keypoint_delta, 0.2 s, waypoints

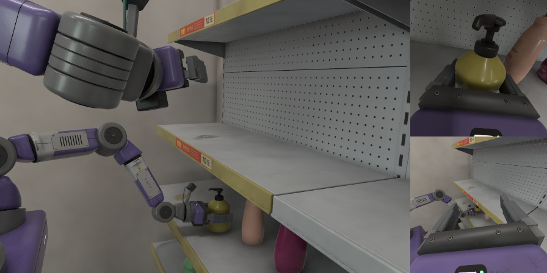R -55 2 508, 21 7 98, 96 -20 -19, 94. L 75 471 1056, 94 14 32, 32 0 -95, 83. Camera 534, 0 18 98, 100 -1 0

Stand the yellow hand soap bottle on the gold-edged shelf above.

R500500500 L500494500498500506502500494
